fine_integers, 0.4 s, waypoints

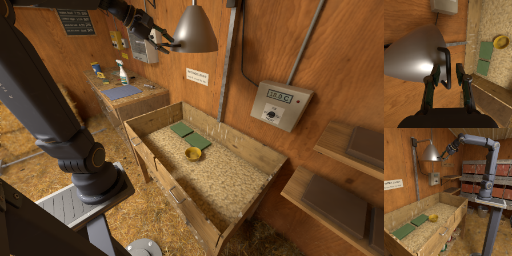R 508 149 757, 81 -12 -57, -57 0 -82, 36. Camera 167 -394 814, 53 61 -59, 76 -65 0
50769,14885,75728,-16180,17246,-9742,3600

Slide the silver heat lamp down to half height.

50739,14902,75742,-16259,17261,-9775,0
